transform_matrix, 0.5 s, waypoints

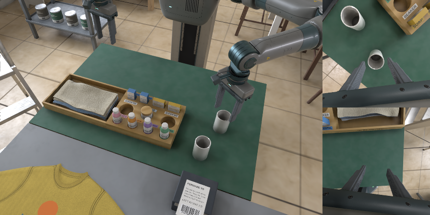R 428 -261 928, 0 0 -100, -18 -98 0, 66. L 589 335 869, 0 0 -100, -57 -82 0, 70. Camera 1239 329 1579, -61 -24 -76, -38 92 2
right matrix: 0.984 -0.177 0.001 0.428 -0.177 -0.984 -0.003 -0.261 0.001 0.003 -1.000 0.928; gripper: 0.066
left matrix: 0.820 -0.572 -0.005 0.589 -0.572 -0.820 0.000 0.335 -0.004 0.003 -1.000 0.869; gripper: 0.070

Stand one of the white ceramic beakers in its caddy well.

left matrix: 0.820 -0.572 -0.004 0.590 -0.572 -0.820 0.000 0.337 -0.003 0.002 -1.000 0.814
